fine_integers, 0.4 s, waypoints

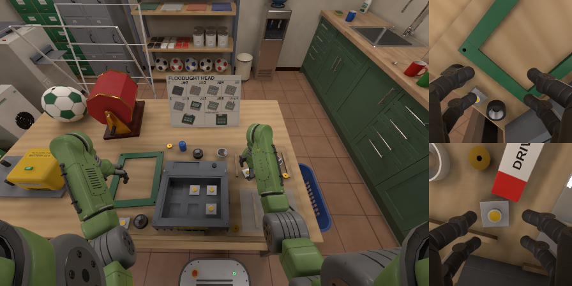R 515 -159 70, 0 0 -100, -95 -31 0, 53, tips 18 -35 147, 18 34 147, -18 33 147, -18 -34 146. L 405 403 146, 1 0 -100, 71 -70 1, 62, tips 18 39 147, 18 -39 146, -18 -39 147, -18 39 147. Base. Head 0 52. Camera 108 1 791, 62 0 -79, 0 -100 0
51493,-15913,7015,-25442,18422,-17,5307,1828,-3533,14665,1842,3374,14654,-1842,3337,14658,-1842,-3386,14644,40532,40283,14584,28948,12097,76,6209,1842,3915,14658,1842,-3894,14639,-1842,-3868,14698,-1842,3898,14669,0,0,0,16,9013

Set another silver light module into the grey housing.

51755,-16375,6524,-25462,18430,-1,5253,1784,-3463,14662,1842,3405,14646,-1842,3364,14643,-1842,-3417,14636,40551,40272,14567,28948,12097,72,6204,1842,3951,14629,1842,-3863,14636,-1842,-3865,14708,-1842,3863,14595,-4,-3,0,17,9011
